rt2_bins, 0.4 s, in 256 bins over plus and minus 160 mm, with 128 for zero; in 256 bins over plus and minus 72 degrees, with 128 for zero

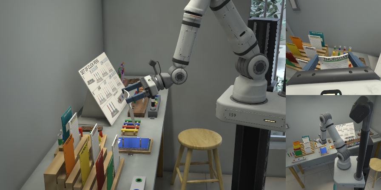R 436 -416 1035, 56 -76 -34, -79 -61 7, 95. Base. Camera 1723 303 1531, -85 -43 -32, -45 89 0

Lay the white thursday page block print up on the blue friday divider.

0 113 130 65 149 137 132 37 128 128 128
